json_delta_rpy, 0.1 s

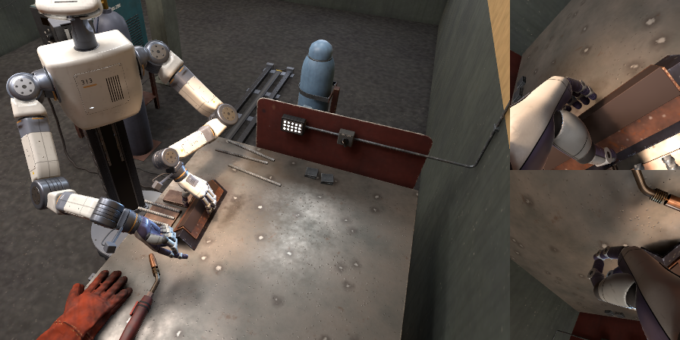R 713 -15 200, 54 84 0, 0 0 -100, 0, tips 33 78 94, 29 110 122, 5 41 64, -10 38 59, -22 37 55. L 499 135 50, -1 4 -100, -81 -59 -2, 81, tips 15 1 124, 21 -95 125, 4 -95 125, -12 -94 121, -27 -91 108. Base. Camera 1371 -238 1091, -60 43 -68, 57 82 2

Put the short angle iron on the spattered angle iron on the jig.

{"left": {"position": {"x": 0.2, "y": 0.4, "z": 4.4}, "grip": 0.79, "thumb": {"thumb_x": -0.1, "thumb_y": -1.0, "thumb_z": -0.5}}}
